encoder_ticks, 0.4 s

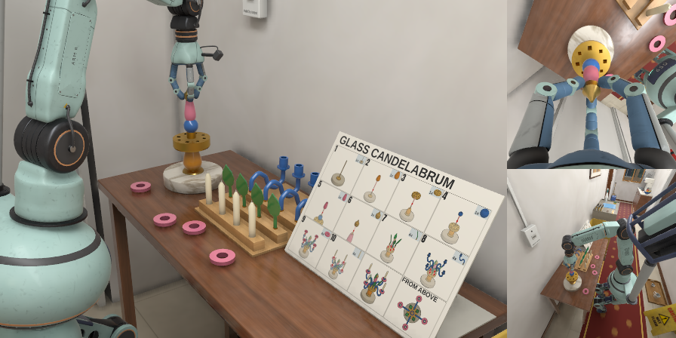R joints -12 2 100 -2 68 -166, 407 79 268, -1 0 -100, -100 3 1, 24, tips 0 -20 147, 18 10 147, -18 10 147. Torso joints 175. Base. Camera -538 -1146 669, 65 66 -38, 71 -70 -1
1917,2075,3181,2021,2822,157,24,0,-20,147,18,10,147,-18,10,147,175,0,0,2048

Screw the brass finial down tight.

1916,2074,3182,2020,2821,161,5,0,2,135,-9,-6,129,10,-6,128,175,0,0,2048
